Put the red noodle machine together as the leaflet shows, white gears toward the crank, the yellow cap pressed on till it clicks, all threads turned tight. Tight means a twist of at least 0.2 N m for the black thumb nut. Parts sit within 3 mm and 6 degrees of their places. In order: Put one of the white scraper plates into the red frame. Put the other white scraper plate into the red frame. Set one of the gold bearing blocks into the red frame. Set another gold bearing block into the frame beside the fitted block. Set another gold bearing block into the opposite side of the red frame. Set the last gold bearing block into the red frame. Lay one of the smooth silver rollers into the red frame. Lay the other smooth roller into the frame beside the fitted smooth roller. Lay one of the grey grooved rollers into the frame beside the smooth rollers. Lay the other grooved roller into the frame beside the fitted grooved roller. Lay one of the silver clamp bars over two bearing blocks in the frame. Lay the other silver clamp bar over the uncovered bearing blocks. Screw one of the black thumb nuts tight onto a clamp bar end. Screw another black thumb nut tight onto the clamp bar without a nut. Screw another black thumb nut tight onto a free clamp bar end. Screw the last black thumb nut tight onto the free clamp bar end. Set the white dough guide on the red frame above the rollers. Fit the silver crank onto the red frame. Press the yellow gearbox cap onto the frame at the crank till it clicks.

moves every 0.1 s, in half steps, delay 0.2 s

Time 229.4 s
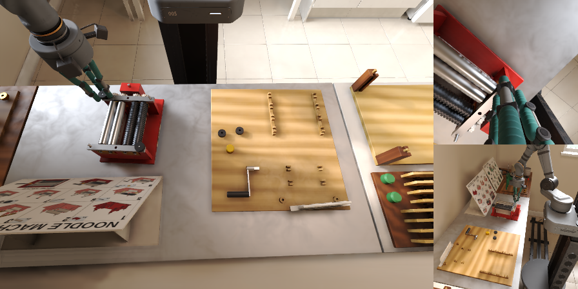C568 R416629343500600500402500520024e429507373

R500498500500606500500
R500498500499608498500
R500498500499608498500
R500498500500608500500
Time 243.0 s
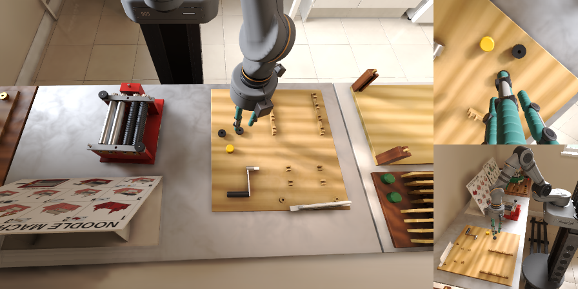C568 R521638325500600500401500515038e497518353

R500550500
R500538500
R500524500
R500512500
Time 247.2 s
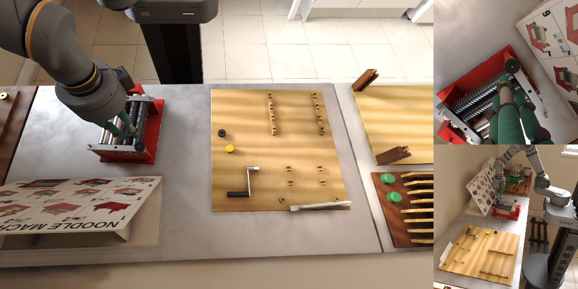C568 R442622308501600500518499402024e438510353

R418486482498444501500
R422488485498444501500
R440504487498458501500
R461522491500472500500
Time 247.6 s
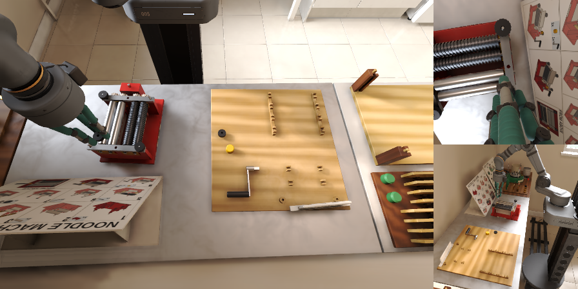C568 R424619304501600500558500418024e427512352

R481526493
R496520498498496501500
hold
R501502502
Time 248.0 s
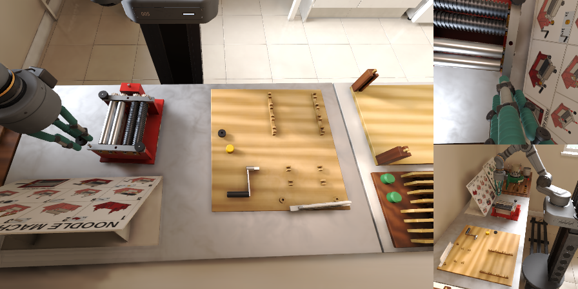C568 R414622302501600500575499434024e421516349

hold
hold
R503502501
R504506502
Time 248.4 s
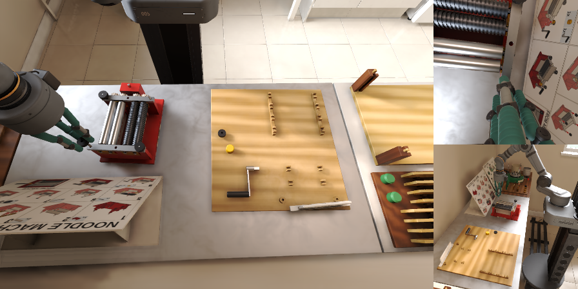C568 R414624302501600499575499434024e421516349

R503514501
R502522499
R500522500
R500518500
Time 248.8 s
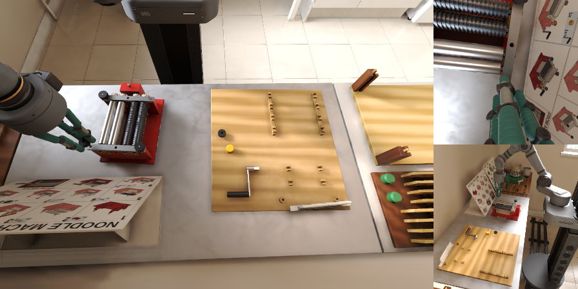C568 R415625302500600499575499434024e421516349

hold
hold
R497504499500544500500
R497504499500590500500
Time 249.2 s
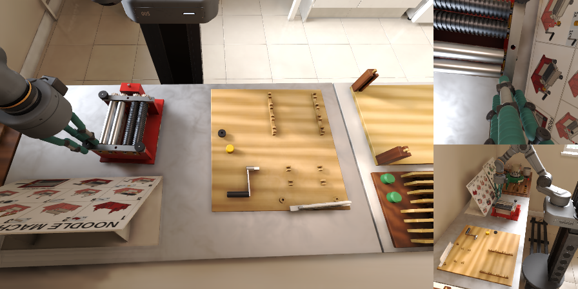C568 R415628302501600499575499434024e421518347

R497504499502606499500
R497504499502608499500
R497504499500608500500
R497504499500606500500
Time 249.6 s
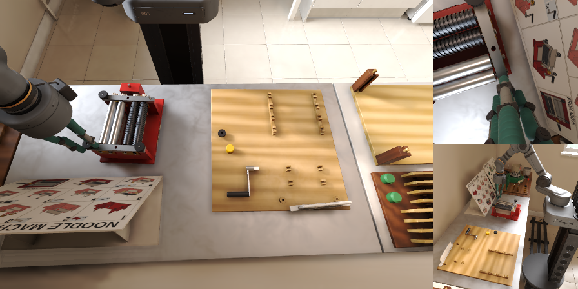C568 R415628302501600499531499405024e422517347

R497504499502608499500
R497502499502608499500
R497502499500608500500
R497502499500608500500
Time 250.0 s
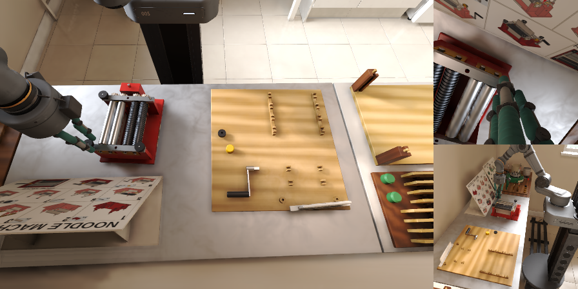C568 R415628302501600499453500412024e424516346

R497502499502608499500
R497502499502608499500
R497502499500606500500
R498502501500606500500
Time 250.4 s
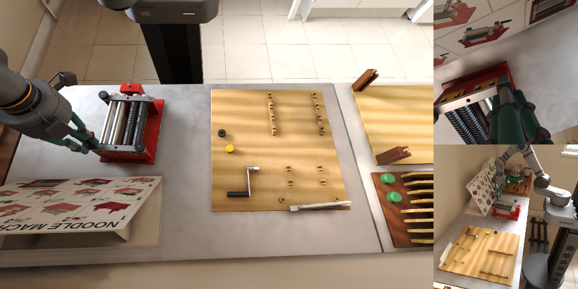C568 R415628302501600499404500473024e425516345

R497502499500608500500
R497502499500608500500
R497502499500608500500
R497502499500606500500
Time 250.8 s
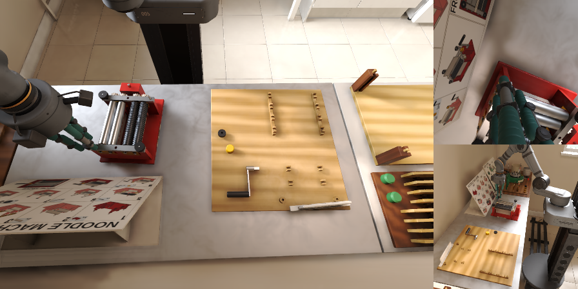C568 R415629302501600499414501551024e427516344

R497502499500606500500
R497502499500608500500
R497502499502606499500
R497502499502606499500
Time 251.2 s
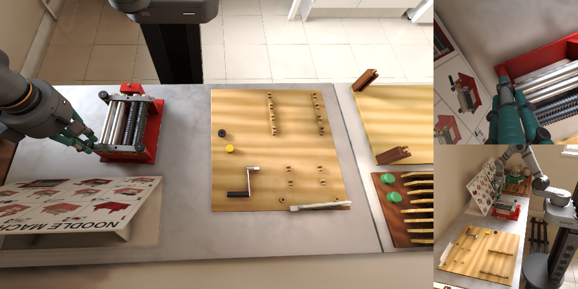C568 R415629302500600499478501598024e430516344

R498502501500608500500
R498502501500606500500
R498502501500606500500
R498502501501606502500
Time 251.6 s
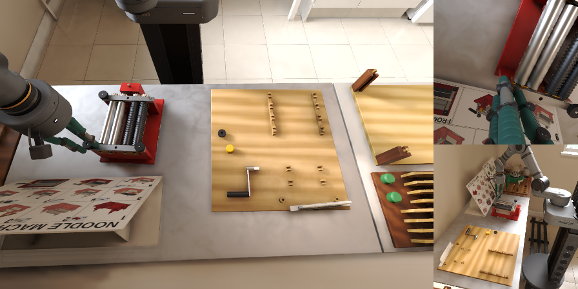C568 R415629302501600499556500583024e432517344

R498502501502606499500
R498502501502598499500
R498502501502562499500
hold
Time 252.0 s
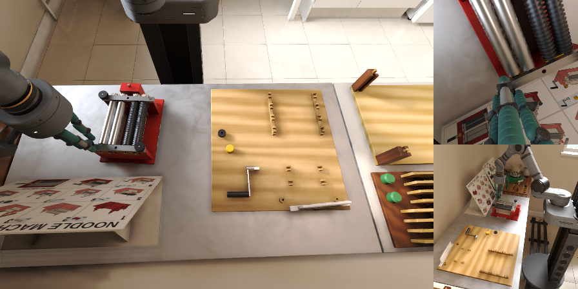C568 R415629302501600499599500516024e434518344

hold
hold
R498502501501500502510
R498502501501492502509
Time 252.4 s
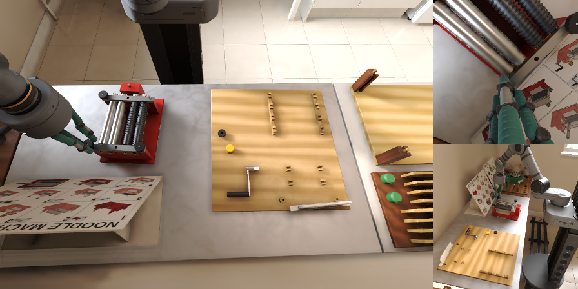C568 R415629302501600499599499489024e434518344

R500500500500454500500
R499498498500412500500
R499498498500392500500
R500500500500390500500
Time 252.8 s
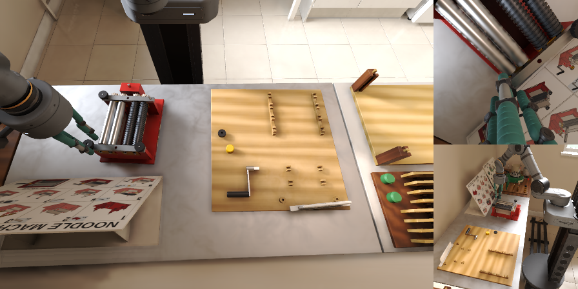C568 R415629302500600499600500503033e434518343

R503500501500392500500
R500500500500392500500
R500500500497390499500
R500500500499390498500
